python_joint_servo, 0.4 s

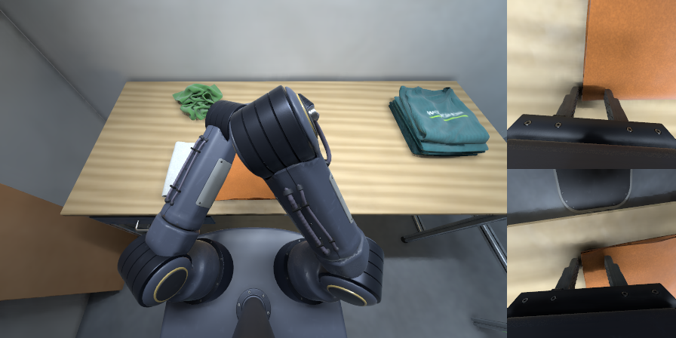R joints -61 58 -63 132 70 39 -50, 321 -124 822, 0 12 -99, 4 99 12, 43. L joints -34 79 2 49 -26 70 48, 533 -128 820, 0 12 -99, 0 99 12, 43. Torso joints 499. Base. Head 0 60. Camera 40 -1 1496, 49 0 -87, 0 -100 0
right.servo_j([-1.071, 1.015, -1.093, 2.309, 1.221, 0.676, -0.869])
right.gripper.move(0.043)
left.servo_j([-0.596, 1.381, 0.043, 0.859, -0.454, 1.226, 0.841])
left.gripper.move(0.043)
torso.move(0.499)
base.move(0.000, 0.000, 0.000)
head.move(0.001, 1.051)

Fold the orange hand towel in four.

right.servo_j([-1.053, 1.021, -1.074, 2.309, 1.241, 0.663, -0.890])
left.servo_j([-0.594, 1.391, 0.041, 0.859, -0.455, 1.216, 0.843])
